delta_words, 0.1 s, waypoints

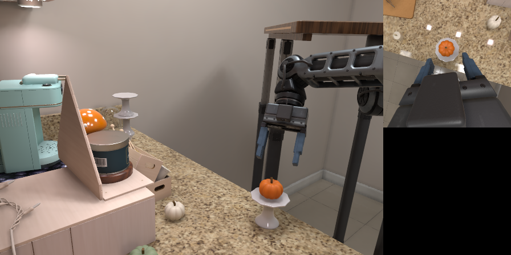R 208 269 626, -26 82 -51, -89 0 46, 72. Camera 420, 1 31 95, 100 -2 0

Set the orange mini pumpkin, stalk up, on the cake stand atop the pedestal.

R down 20 near 10 tipaway 0
